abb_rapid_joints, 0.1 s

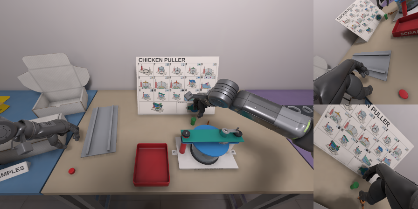R joints 75 40 -74 103 -134 76 -123, 548 -148 106, 4 0 -100, 100 8 4, 35, tips 14 22 124, 24 72 126, 7 72 126, -10 40 66, -22 40 59. L joints 76 98 -89 120 92 -38 -12, 361 387 74, 4 -2 -100, -86 50 -5, 31, tips 15 -24 124, 23 -70 125, 6 -70 125, -10 -40 66, -22 -39 60. Torso joints 326. Base. Camera 85 9 545, 75 6 -66, 8 -100 0
T_ROB_R: MoveAbsJ [74.7,40.5,-73.6,102.8,-133.8,75.6,-122.9], vmax, fine, tool0;
T_ROB_R: g_MoveTo 35.2;
T_ROB_R: Set_thumb [14.5,22.0,124.4];
T_ROB_R: Set_index [23.7,72.1,125.5];
T_ROB_R: Set_middle [6.6,72.3,125.7];
T_ROB_R: Set_ring [-10.1,40.0,65.9];
T_ROB_R: Set_little [-21.8,39.7,59.0];
T_ROB_L: MoveAbsJ [76.0,98.2,-88.8,120.2,92.5,-37.7,-11.9], vmax, fine, tool0;
T_ROB_L: g_MoveTo 31.3;
T_ROB_L: Set_thumb [15.2,-23.5,124.3];
T_ROB_L: Set_index [23.4,-69.7,125.2];
T_ROB_L: Set_middle [6.0,-70.0,124.9];
T_ROB_L: Set_ring [-9.8,-40.1,65.9];
T_ROB_L: Set_little [-21.7,-38.9,59.9];
Set_torso [325.9];
Set_base [0.0,0.0,0.0];

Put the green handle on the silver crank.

T_ROB_R: MoveAbsJ [72.2,38.8,-74.9,99.4,-136.8,71.6,-122.7], vmax, fine, tool0;
T_ROB_R: g_MoveTo 35.1;
T_ROB_R: Set_thumb [14.6,22.0,124.4];
T_ROB_R: Set_index [23.7,71.5,125.5];
T_ROB_R: Set_ring [-10.1,39.8,65.6];
T_ROB_R: Set_little [-20.7,38.7,59.8];
T_ROB_L: MoveAbsJ [76.0,98.2,-88.8,120.3,92.5,-37.7,-11.9], vmax, fine, tool0;
T_ROB_L: g_MoveTo 31.0;
T_ROB_L: Set_thumb [15.0,-23.5,124.3];
T_ROB_L: Set_index [23.4,-69.8,125.3];
T_ROB_L: Set_middle [6.0,-70.1,124.9];
T_ROB_L: Set_ring [-9.9,-40.2,66.0];
T_ROB_L: Set_little [-21.5,-38.9,59.9];
